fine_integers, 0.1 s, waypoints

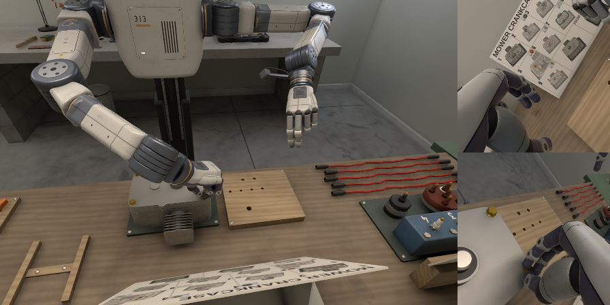R 565 100 116, -3 4 -100, -48 87 5, 0, tips 16 40 122, 24 55 125, 6 54 124, -10 40 61, -21 40 55. L 490 360 218, 32 10 -94, -86 44 -25, 50, tips 15 -15 124, 24 -79 126, 6 -79 125, -10 -40 66, -21 -39 60. Base. Camera 991 80 604, -76 14 -63, 16 99 3
56455,9962,11592,7799,-30286,-776,9,1600,3955,12213,2363,5538,12469,579,5389,12396,-970,4012,6073,-2118,3985,5511,48969,36007,21769,-15076,23687,-1279,4965,1457,-1465,12441,2353,-7931,12560,611,-7929,12539,-963,-4043,6605,-2133,-3921,5952,0,0,0

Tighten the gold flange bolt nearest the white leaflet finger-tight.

56352,10027,11113,-327,-31406,-754,0,1580,4158,12181,2315,5351,12359,605,5324,12370,-978,4016,5862,-2124,4000,5255,49048,36086,21736,-15109,23652,-1235,4979,1460,-1473,12442,2349,-7955,12555,605,-7981,12531,-987,-4006,6535,-2112,-3901,5949,-1,-14,2
